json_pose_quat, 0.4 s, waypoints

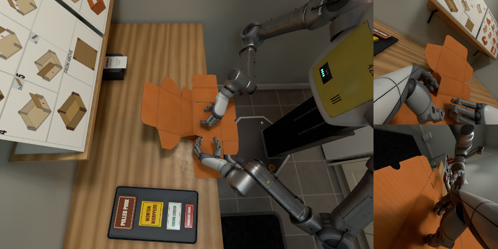R 517 -21 19, 58 -2 -81, 16 98 9, 56, tips 13 15 134, 24 87 135, 7 87 135, -11 87 131. L 534 115 74, -4 -91 -41, -99 -2 14, 52, tips 13 -17 134, 25 -84 135, 6 -86 135, -11 -86 131. Base. Camera 655 307 814, -4 -34 -94, -100 5 3
{"right": {"position": [0.517, -0.021, 0.019], "rotation": [0.304, 0.089, 0.948, 0.019], "gripper": 0.056, "thumb": [0.013, 0.015, 0.134], "index": [0.024, 0.087, 0.135], "middle": [0.007, 0.087, 0.135], "ring": [-0.011, 0.087, 0.131]}, "left": {"position": [0.534, 0.115, 0.074], "rotation": [0.420, 0.625, -0.562, 0.343], "gripper": 0.052, "thumb": [0.013, -0.017, 0.134], "index": [0.025, -0.084, 0.135], "middle": [0.006, -0.086, 0.135], "ring": [-0.011, -0.086, 0.131]}, "base": [0.000, 0.000, 0.000]}

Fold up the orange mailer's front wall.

{"right": {"position": [0.522, -0.022, 0.002], "rotation": [0.130, 0.102, 0.986, -0.003], "index": [0.029, 0.088, 0.136]}, "left": {"position": [0.441, 0.149, 0.059], "rotation": [0.287, 0.562, -0.614, 0.474], "gripper": 0.057, "thumb": [0.013, -0.014, 0.134], "index": [0.025, -0.087, 0.135], "middle": [0.006, -0.088, 0.135], "ring": [-0.011, -0.088, 0.131]}, "base": [0.000, 0.001, 0.000]}
